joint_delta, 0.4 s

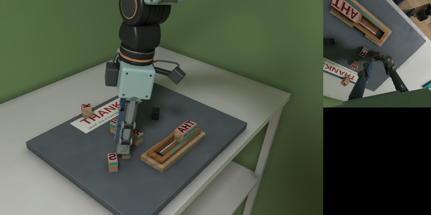R joints 9 50 17 85 -8 43 118, 611 59 67, 4 14 -99, -94 35 1, 34. Torso joints 397. Camera 122 300 493, 70 -48 -54, -54 -84 6

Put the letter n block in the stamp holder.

R499506498500500493499500
